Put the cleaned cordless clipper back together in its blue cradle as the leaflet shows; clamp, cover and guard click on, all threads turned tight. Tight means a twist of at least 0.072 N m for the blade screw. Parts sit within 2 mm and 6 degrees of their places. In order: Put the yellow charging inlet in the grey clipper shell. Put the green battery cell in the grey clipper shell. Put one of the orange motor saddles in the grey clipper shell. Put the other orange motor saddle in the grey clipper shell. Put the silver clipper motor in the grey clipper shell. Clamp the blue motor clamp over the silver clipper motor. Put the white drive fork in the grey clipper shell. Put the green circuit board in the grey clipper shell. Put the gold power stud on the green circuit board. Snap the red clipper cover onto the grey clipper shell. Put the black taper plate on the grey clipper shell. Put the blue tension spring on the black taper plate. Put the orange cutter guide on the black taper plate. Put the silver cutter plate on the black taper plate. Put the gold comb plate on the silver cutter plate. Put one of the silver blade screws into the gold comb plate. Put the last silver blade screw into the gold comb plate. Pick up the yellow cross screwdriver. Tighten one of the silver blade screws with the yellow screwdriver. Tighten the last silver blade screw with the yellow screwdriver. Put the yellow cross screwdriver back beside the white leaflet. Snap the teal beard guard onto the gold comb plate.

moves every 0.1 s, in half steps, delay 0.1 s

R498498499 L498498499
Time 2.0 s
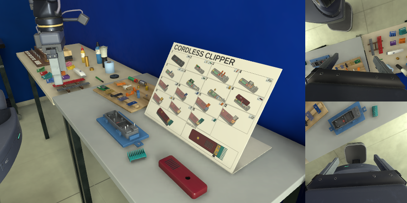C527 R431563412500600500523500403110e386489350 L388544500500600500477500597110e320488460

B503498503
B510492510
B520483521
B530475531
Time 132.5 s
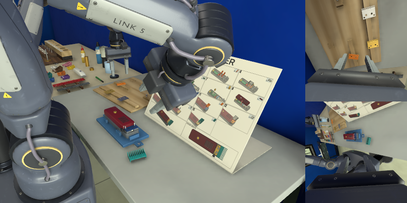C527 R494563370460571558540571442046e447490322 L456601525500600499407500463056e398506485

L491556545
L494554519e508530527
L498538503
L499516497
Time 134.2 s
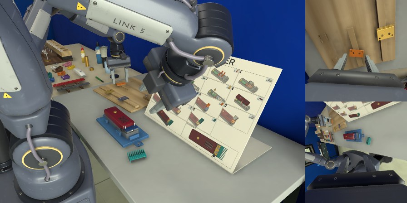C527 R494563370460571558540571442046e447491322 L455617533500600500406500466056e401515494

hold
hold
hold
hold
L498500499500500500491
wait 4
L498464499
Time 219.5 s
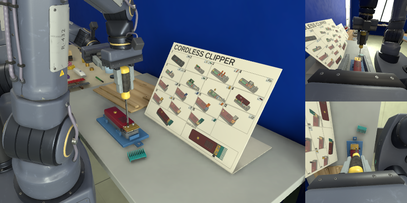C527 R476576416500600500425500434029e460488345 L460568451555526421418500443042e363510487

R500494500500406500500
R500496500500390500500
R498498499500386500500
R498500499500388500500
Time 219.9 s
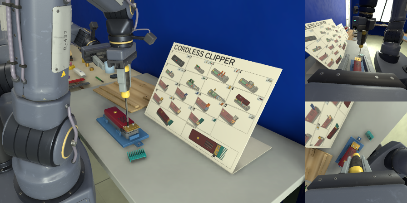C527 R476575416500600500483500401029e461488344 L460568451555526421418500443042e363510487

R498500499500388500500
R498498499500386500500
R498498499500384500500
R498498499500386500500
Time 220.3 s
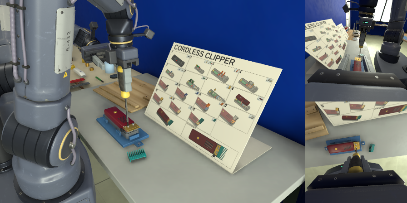C527 R475575416500600500561500421029e463489344 L460568451555526421418500443042e363510487

R497498498500388500500
R497498498500386500500
R499500497500388500500
R499500497500388500500
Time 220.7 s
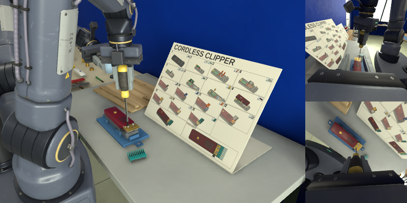C527 R475575416500600500600500492029e464489344 L460568451555526421418500443042e363510487

R497498496500388500500
R497498496500386500500
R496498495501386498500
R496500495501386498500
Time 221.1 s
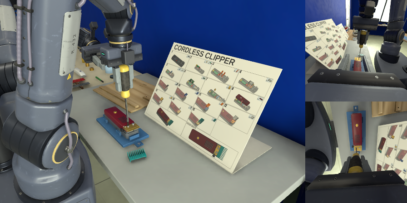C527 R475575416500600500574500568029e466490343 L460568451555526421418500443042e363510487

R497500496500388500500
R500500496500386500500
R500498496500386500500
R500498496500384500500
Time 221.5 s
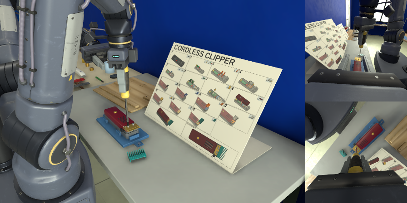C527 R475576416500600500501500600029e467490342 L460568451555526421418500443042e363510487

R500498496500390500500
R501502498500422500500
R501504498500456500500
R498506499500474500500
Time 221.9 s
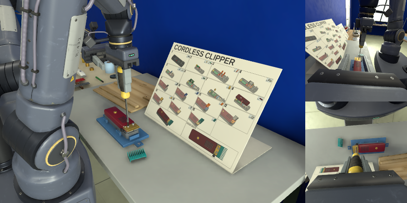C527 R475576416500600500440500580029e469491342 L460568451555526421418500443042e363510487

R497506496501478498500
R497504496
R497504496
hold
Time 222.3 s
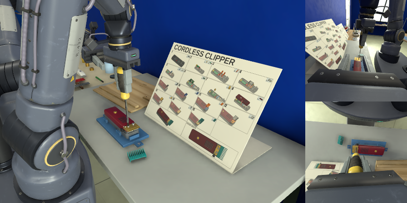C527 R475576415501600500430500572029e469491342 L460568451555526421418500443042e363510487

hold
R497504496502544501500
R497506496502590501500
R499504502499610502500e488494509
R499504502499610502500
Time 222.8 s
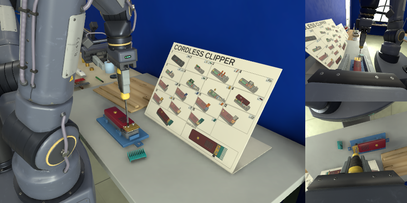C527 R475576415501600501464500593029e468491342 L460568451555526421418500443042e363510488

R497506501500612500500
R499506497502612501500
R501506498502612501500
R499506497502614501500
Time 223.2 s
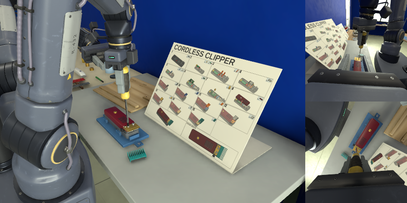C527 R475576416500600500542500591029e466490343 L460568451555526421418500443042e363510488

R500506500500614500500
R500506500500616500500
R500506500500614500500
R501506498500612500500
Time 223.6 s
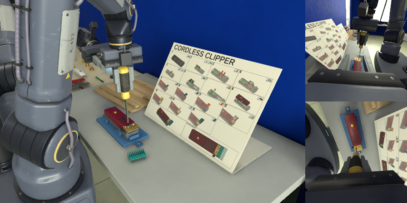C527 R475576416500600500594500533029e465489344 L460568451555526421418500443042e363510488

R502506497502614501500
R502506497502614501500
R501506498500612500500
R499506497500614500500
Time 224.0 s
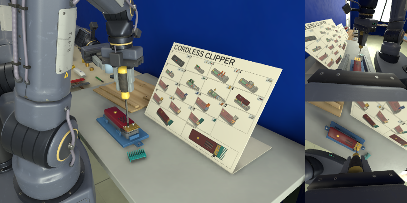C527 R475576416500600500589500455029e464489344 L460568451555526421418500443042e363510488

R499506497500612500500
R501506494502614501500
R501506494502614501500
R501506494502614501500
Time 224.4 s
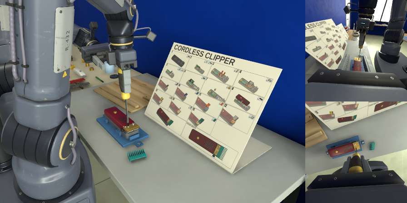C527 R476576416500600500530500404029e462489345 L460568451555526421418500443042e363510488

R497506496500614500500
R497506496500614500500
R497506496500612500500
R498504495502604501500
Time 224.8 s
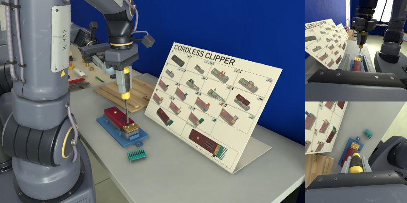C527 R476576416500600500452500412029e461488345 L460568451555526421418500443042e363510487

R497498496500556500500
R499494497500498500500
R498492499500442500500
R498494499500406500500
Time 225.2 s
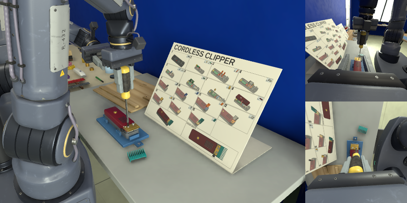C527 R476576416500600500432500427029e460488345 L460568451555526421418500443042e363510487

R500498500500390500500
R500498500500388500500
R500498500500388500500
R498498499500386500500
